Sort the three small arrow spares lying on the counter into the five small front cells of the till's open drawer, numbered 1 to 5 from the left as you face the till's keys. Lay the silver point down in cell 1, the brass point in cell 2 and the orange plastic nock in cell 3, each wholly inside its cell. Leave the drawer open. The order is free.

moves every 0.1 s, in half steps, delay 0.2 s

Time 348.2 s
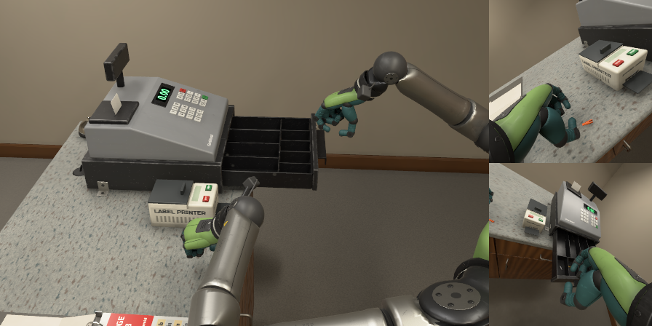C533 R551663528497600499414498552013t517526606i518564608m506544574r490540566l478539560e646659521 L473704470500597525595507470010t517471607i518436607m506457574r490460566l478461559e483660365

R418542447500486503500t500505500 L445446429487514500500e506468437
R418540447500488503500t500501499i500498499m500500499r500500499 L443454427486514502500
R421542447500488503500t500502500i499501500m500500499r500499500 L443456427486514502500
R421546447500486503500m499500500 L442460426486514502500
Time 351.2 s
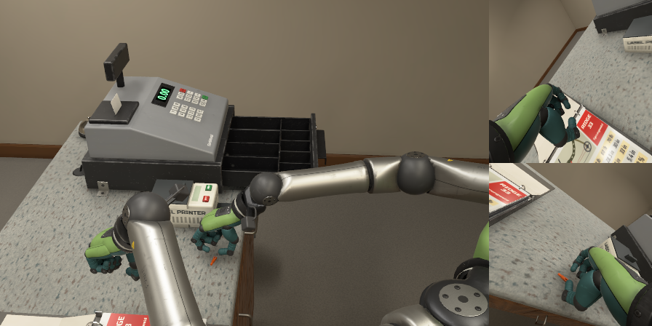C533 R477713476492599494402493521009t517530607i518564608m506543575r490540566l478539559e590662485 L438676425501600500584499445009t517470606i518436607m506457574r490460566l478461559e489647333

R499508496500506500500
R499508496
R499510496500502500500
R499510498500502500500
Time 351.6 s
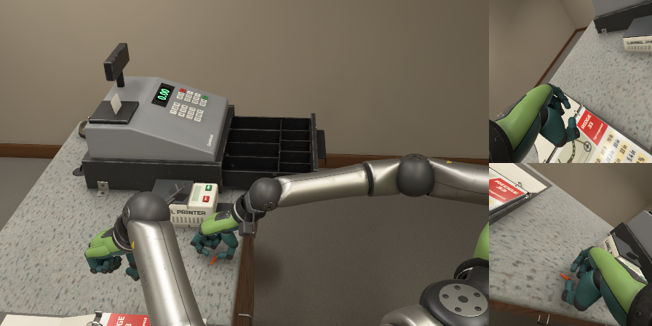C533 R477715475491599495404493525009t517530607i518564608m506543575r490540566l478539559e589663484 L438676425501600500584499445009t517470606i518436607m506457574r490460566l478461559e489647333

R499510498
R500510497
R500510497
R500510500
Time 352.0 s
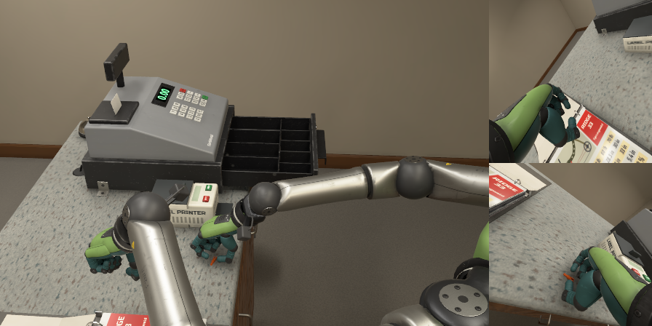C533 R476717474491599495404493526009t517530607i518564608m506543575r490540566l478539559e589664483 L438676425501600500584499445009t517470606i518436607m506457574r490460566l478461559e489647333

R500512500
R500500500
hold
hold
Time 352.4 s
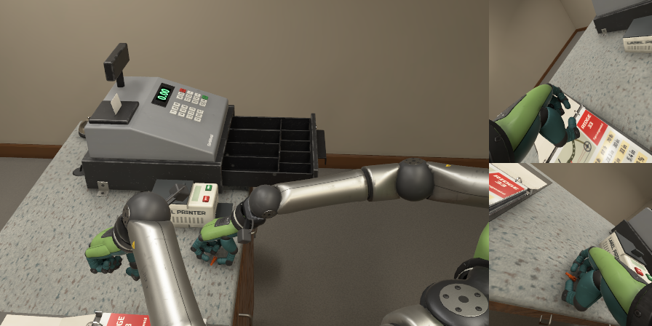C533 R476718474491599495404493526009t517530606i518564608m506543575r490540566l478539559e589665483 L439676425501600500583499445009t517470606i518436607m506457574r490460566l478461559e489647333

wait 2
Rt501499500
Rt501505500i501495500
Rt500505500
Rt500504500i501495500
